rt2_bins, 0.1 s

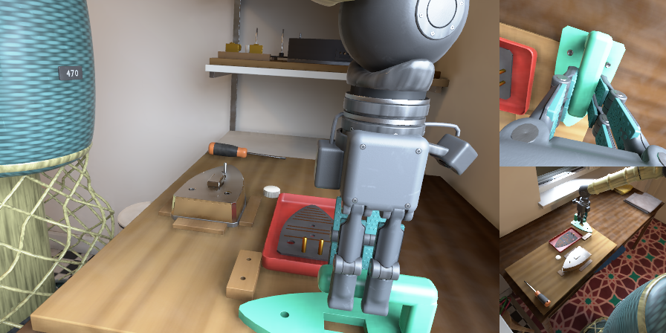R 813 -293 82, 1 0 -100, 17 -99 0, 25. Camera 798 -593 280, -29 90 -31, 94 32 5

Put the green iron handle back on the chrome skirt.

0 127 128 129 128 128 128 255
